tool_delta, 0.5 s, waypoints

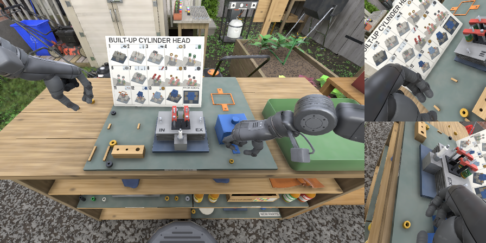R 183 422 259, 1 100 0, -91 1 41, 13, tips 17 27 107, 18 67 108, 6 43 75, -10 40 67, -22 39 59. L -276 260 314, 1 100 0, -45 1 -89, 20, tips 15 -29 125, 24 -64 125, 6 -65 125, -10 -40 66, -21 -39 60. Base. Head 0 45. Camera 494, 0 73 68, 100 0 0

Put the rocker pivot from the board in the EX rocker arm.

R508509532500500492501t500500500i500500500m500500500r500500500l500500499 L457538491499500476501t500500500i500500500m501500500r500500500l501500499 B500500500
